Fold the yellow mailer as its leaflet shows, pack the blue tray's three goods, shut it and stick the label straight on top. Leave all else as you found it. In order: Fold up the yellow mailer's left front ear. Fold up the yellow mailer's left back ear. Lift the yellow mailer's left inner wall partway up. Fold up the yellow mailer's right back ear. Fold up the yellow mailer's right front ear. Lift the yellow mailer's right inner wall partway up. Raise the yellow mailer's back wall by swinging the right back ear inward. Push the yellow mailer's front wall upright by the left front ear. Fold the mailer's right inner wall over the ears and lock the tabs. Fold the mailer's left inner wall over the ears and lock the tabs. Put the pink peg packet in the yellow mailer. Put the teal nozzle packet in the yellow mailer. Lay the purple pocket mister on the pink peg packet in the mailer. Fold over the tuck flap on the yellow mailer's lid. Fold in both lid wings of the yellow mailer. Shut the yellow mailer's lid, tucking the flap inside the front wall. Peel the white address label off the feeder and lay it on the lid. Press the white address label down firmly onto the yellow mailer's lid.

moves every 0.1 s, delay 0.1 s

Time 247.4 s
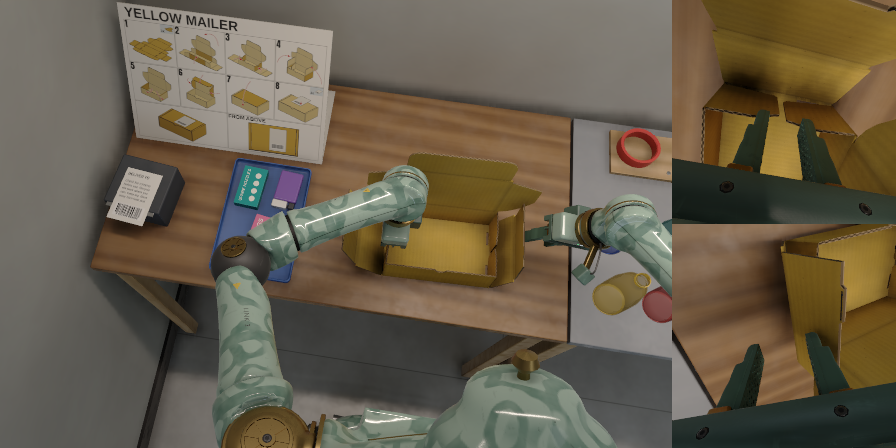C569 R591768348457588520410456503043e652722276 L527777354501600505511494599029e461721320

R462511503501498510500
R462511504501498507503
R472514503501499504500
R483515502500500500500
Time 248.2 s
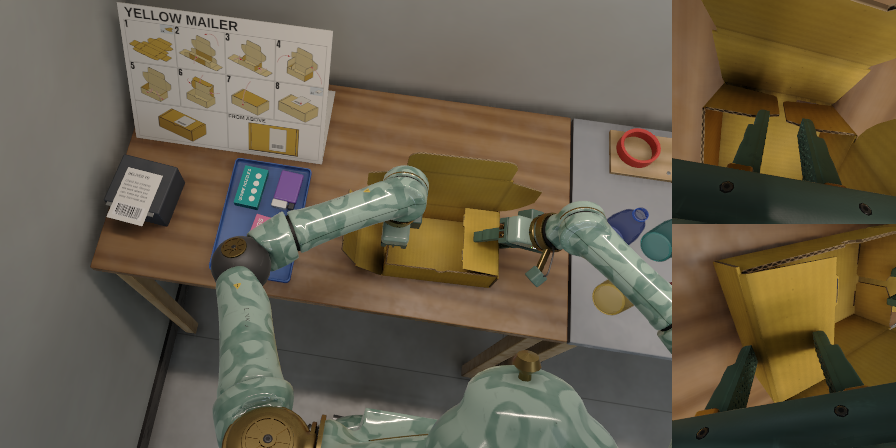C569 R573776350457588521410456503056e641727284 L527777354501600506511494599029e461721320

R498514504498503481500
R500517503498503481491
R502519503498503483500
R501519503498503485490
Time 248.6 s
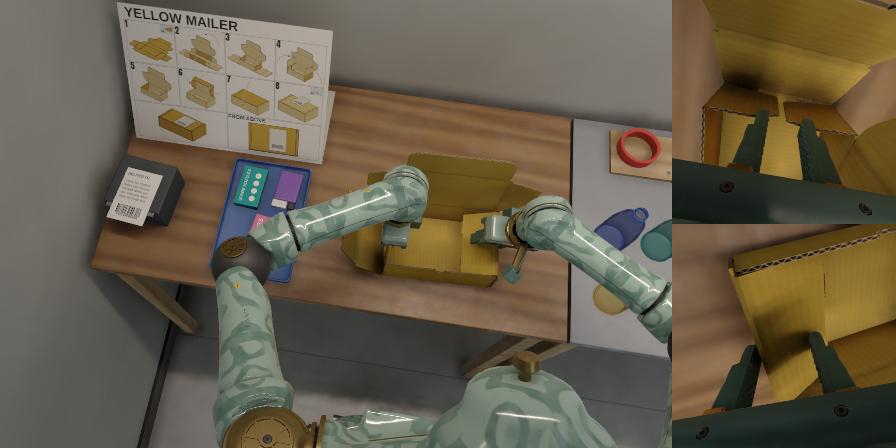C569 R574781351485597519402483508046e633724291 L527777354501600505511494599029e461720320

R503520503500502488492
R502518502501502491492
R503517502504501494490
R502513502506500497500 L498511500500500501500
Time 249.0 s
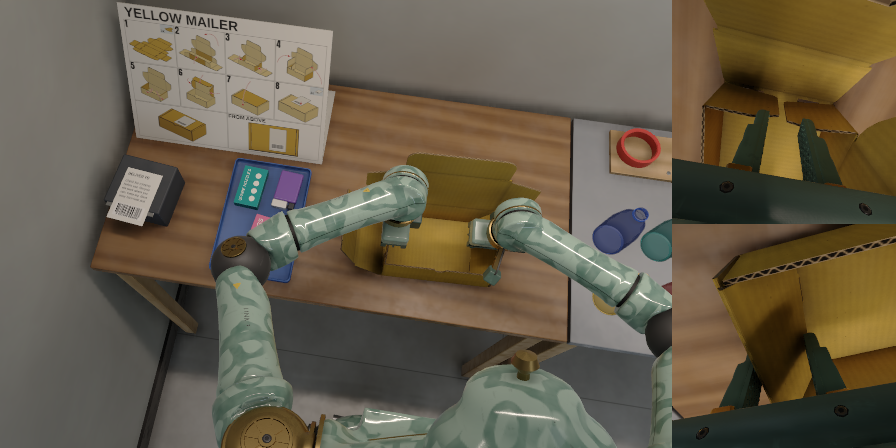C569 R575787351502598519401499512030e628725293 L527777354501600505511495599029e461720320

R501508502509500499497
R503502502511500500490
R504499502514500499490
R504496503516500498490
